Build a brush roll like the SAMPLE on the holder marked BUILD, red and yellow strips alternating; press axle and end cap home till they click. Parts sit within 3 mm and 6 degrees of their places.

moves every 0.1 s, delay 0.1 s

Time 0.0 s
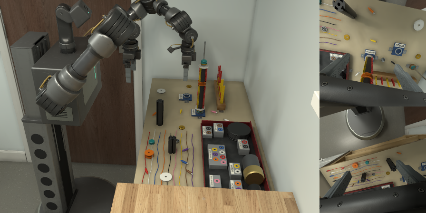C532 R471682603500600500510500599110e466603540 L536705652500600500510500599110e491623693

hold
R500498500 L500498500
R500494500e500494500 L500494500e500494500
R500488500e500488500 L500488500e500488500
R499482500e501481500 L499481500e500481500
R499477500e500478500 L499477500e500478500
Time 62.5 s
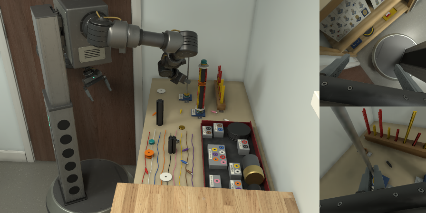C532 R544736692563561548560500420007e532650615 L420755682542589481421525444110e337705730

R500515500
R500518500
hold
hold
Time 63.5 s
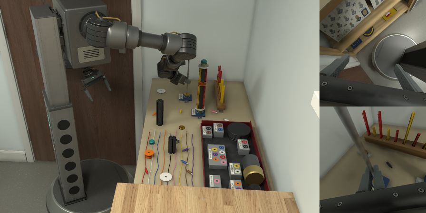C532 R544736692565559548560500420007e532651615 L420755682542589481421526444110e336705730

R499497500
R499496500
hold
hold
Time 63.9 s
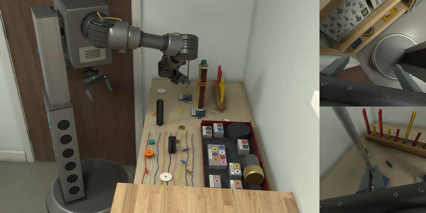C532 R544737692563561548560500420007e532651613 L420755682542589481421525444110e336706729

R499497500
R499499500500500500527
R499500500
hold
hold
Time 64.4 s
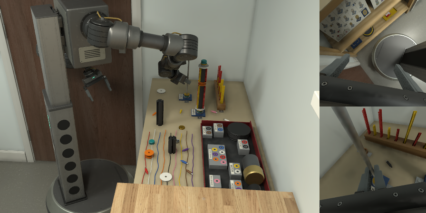C532 R544736693563561548560500420024e532651613 L420755682542589481421525444110e336705729

hold
hold
R498500497
R488498490
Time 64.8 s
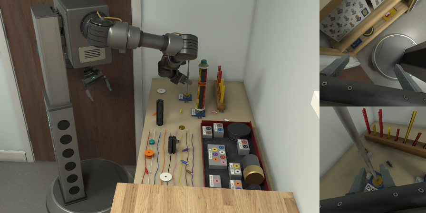C532 R544736692563561548560500420034e532651613 L420755682542589481421525444110e336705729

R478494483499500500506
R476486482499499501500
R480477485499498501500
R490465492499497502500
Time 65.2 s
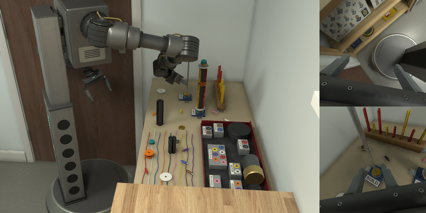C532 R535731686562562548561500421040e534651607 L420755682542589481421525444110e336705729

R497454497498495502500e504494478
R502447500498495503500e505483489
R503446500498495502500e506469500
R503446500497495502500e507459505
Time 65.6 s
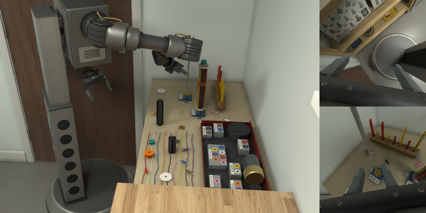C532 R535714685557565550566500425040e535648601 L420755682542589481421525444110e337705730

R503447500497495502500e506452504
R503447500497495503500
R504450500497495503500
R505463503
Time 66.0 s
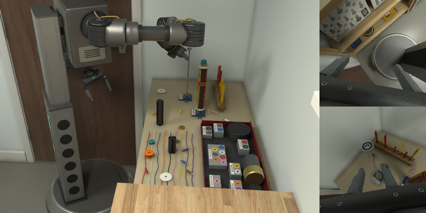C532 R536693685551568552572500430040e537631601 L420755682542589481421525444110e337705730

R507480507
R507491508
R506495507500499500500
R504497504
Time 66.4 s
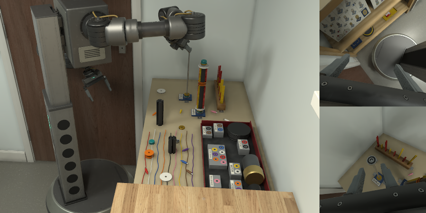C532 R539684688549570552573500432040e537622600 L420755682542589481421525444110e337705730

R502498502
hold
hold
hold
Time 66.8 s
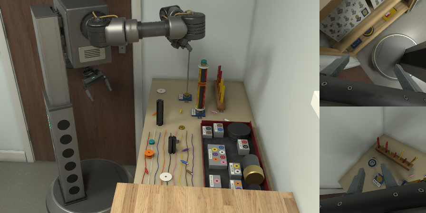C532 R539684688549569553573500432040e537622600 L420755682542589481421525444110e337705730

R504501504
R509502507
R511503510
R510503510
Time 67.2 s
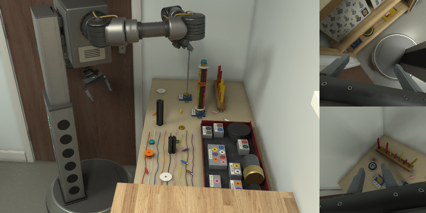C532 R542685690549570552573500432040e537624601 L420755682542589481421525444110e337705730

R506502507
hold
hold
R500499499500500500460
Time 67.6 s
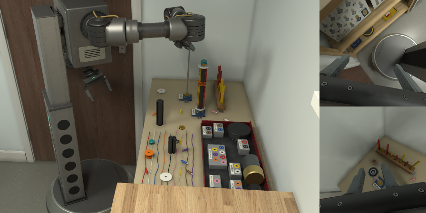C532 R543685692549569553573500432040e537625601 L420755682542589481421525444110e337705730

hold
R500500500
hold
hold
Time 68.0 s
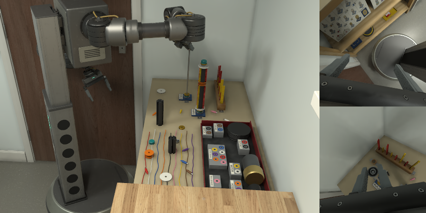C532 R543685692549570553573500432024e537624601 L420755682542589481421525444110e337705730

hold
R500501500
R500504500
R500507500
R500511500
R500514500
R500517500
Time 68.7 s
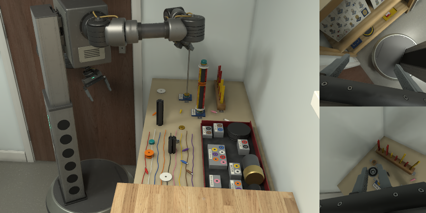C532 R543686692550568553573500432024e537626601 L420755682542589481421525444110e337705730

R500516500
R500513500
hold
hold
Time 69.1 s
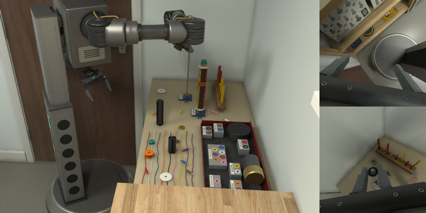C532 R543688692550568553573500432024e537628601 L420755682542589481421525444110e337705730

R501505500
R501502500499500502510
R501501500
hold
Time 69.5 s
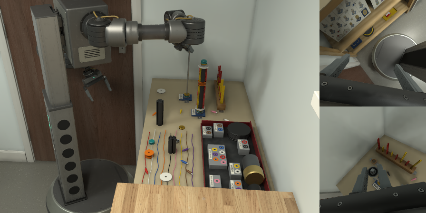C532 R543689692549569553573500432032e537628601 L420755682542589481421525444110e337705730

R500500500
R499498500
R499491500
R499485500
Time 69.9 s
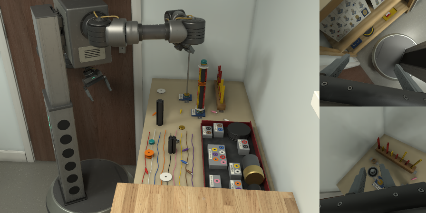C532 R543688692549570553573500432034e537627601 L420755682542589481421525444110e337705730

R500487500
hold
hold
R500500500500500500480
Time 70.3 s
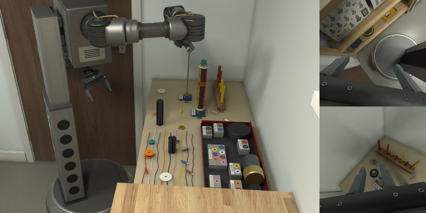C532 R543684692549570553573500432034e537624601 L420755682542589481421525444110e337705730

hold
R500500500
hold
R500502500
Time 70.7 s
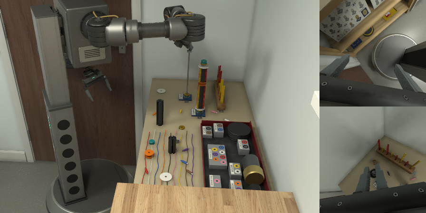C532 R543684692549570553573500432014e537624601 L420755682542589481421525444110e337705730

R500509499
R500519499e501510499
R500533499e500523497
R499550498
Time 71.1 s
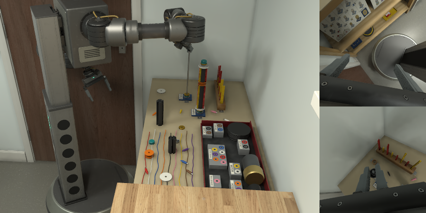C532 R543689692550568554573500432014e537628601 L420755682542589481421525444110e337705730

R500561497
R502564498
R501565498
R501564498498500501500e493540495
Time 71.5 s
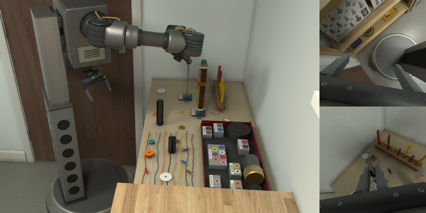C532 R543709692550568554573501432014e536645598 L420755682542589481421525444110e337705730

R501564498e492535498
R501564498
R501561498
R501557498
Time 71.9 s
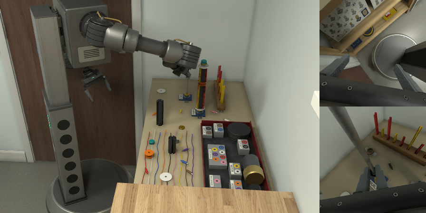C532 R543730692550568553573500432014e533657597 L420755682542589481421525444110e337705730

R501550498
R501544499
R501540499
R500537499
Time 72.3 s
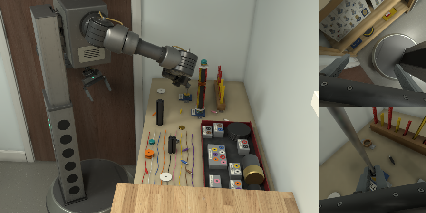C532 R543744692550568553573500432014e530665599 L420755682542589481421525444110e337705730

R500532499
R500527499
R500523499
R500521499
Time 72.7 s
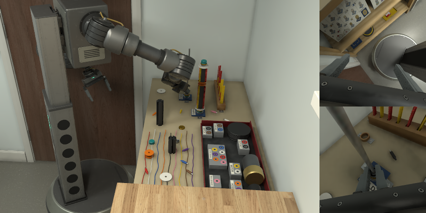C532 R543751692550568554573500431014e528669600 L420755682542589481421525444110e337705730

R499520498
hold
hold
hold
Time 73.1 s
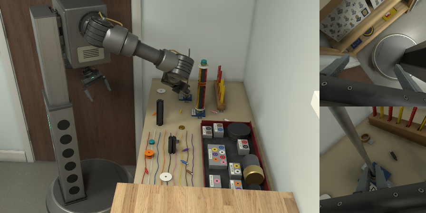C532 R543751692551567554573500431014e527670601 L419755682542589481421526444110e337705730

R498507495
R494496493496499503540
R485490490498499502540e505491492
R475487490499500501540
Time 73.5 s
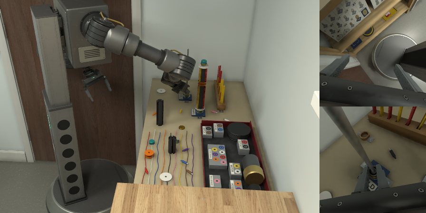C532 R541750690549569553573500432032e529668598 L421755682542589481421525444110e337706730

R462492505500500500534
R456498524
R453503536
R454504537
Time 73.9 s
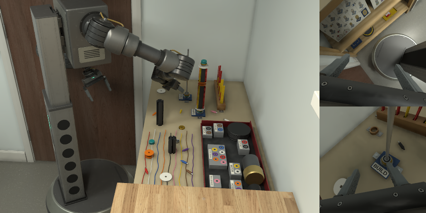C532 R524748696549569553573500432066e526672606 L420755682542589481421525444110e336705730

R454504536
R457505532
R469512523
R482519513
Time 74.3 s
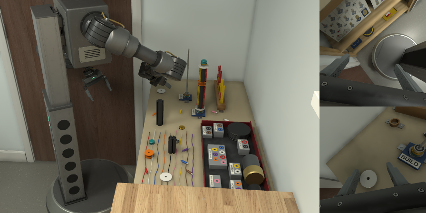C532 R508751709549569553573500432066e517680619 L420755682542589481421525444110e337705730

R494515505
R498507501
hold
hold
